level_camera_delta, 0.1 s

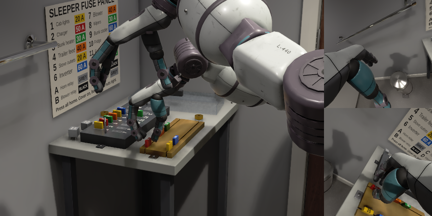R -42 538 1398, 0 100 0, -92 0 40, 21, tips 21 38 153, 34 79 154, 9 79 154. L -64 308 1112, 0 100 0, 100 0 1, 119, tips 21 13 152, 30 -130 154, 6 -130 154. Base. Camera 1408, 0 31 95, 100 1 0

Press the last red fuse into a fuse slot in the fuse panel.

R500509499500500500494t500503499i500499500m500499500 L500500500
